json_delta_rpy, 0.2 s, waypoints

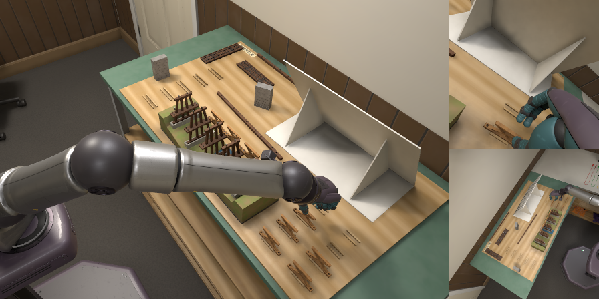R 662 -341 83, 0 -1 -100, 100 0 0, 21, tips 15 28 124, 23 64 125, 6 64 125, -10 40 66, -21 39 59. Base. Camera 193 -633 861, 39 55 -74, 82 -58 0

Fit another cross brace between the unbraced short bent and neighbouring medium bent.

{"arm": {"position": {"x": 0.0, "y": 0.0, "z": -24.0}, "thumb": {"thumb_x": 0.0, "thumb_y": -0.8, "thumb_z": -0.3}, "index": {"index_x": -0.7, "index_y": -0.1, "index_z": 0.1}, "middle": {"middle_x": -0.5, "middle_y": -0.3, "middle_z": 0.1}, "ring": {"ring_x": 0.0, "ring_y": 0.0, "ring_z": 0.1}, "little": {"little_x": 0.2, "little_y": 0.0, "little_z": 0.1}}, "base": {"forward": 0.5, "left": 0.0, "turn_left": 0.0}}
